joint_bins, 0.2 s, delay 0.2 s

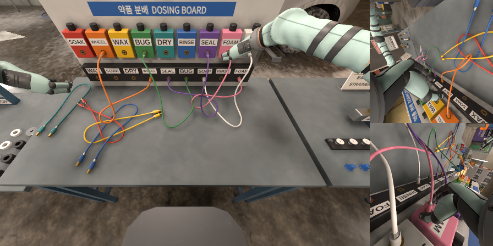R joints 94 62 -77 78 122 -45 -84, 693 -184 1042, 81 -2 -59, -17 95 -27, 30, tips 14 15 104, 15 58 94, 3 58 107. L joints 19 75 20 116 127 -88 -68, 474 349 1075, 80 1 -60, 18 95 27, 25, tips 13 -11 104, 15 -48 92, 4 -49 105. Torso joints 215. Base. Head 0 45. Camera 156 2 1328, 58 0 -81, 0 -100 0

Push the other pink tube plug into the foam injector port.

137 148 127 160 121 126 150 95 128 129 126 128 128 128 128 128 128 141 125 111 108 106 136 129 80 128 128 128 128 128 128 128 128 128 128 128 128 128 128 128
